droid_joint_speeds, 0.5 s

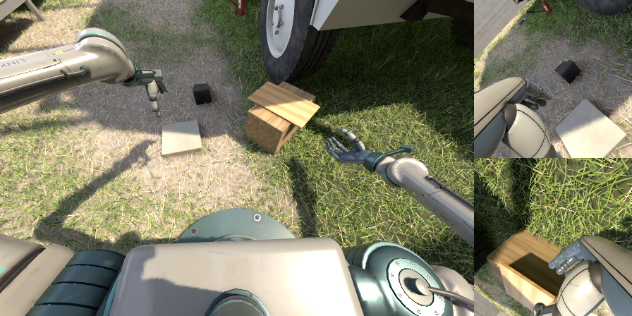R joints 85 115 72 119 -30 -22 109, 483 -404 221, 87 46 17, 18 1 -98, 55, tips 15 13 122, 21 82 123, 4 83 123, -13 83 119, -27 84 106. L joints 152 54 36 110 -70 -64 67, 566 236 338, 0 0 -100, -100 -2 0, 93, tips 15 10 122, 21 -103 119, 4 -105 123, -13 -106 119, -28 -102 98. Torso joints 60. Camera 117 -3 700, 51 -2 -86, -4 -100 0

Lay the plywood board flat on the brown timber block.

done
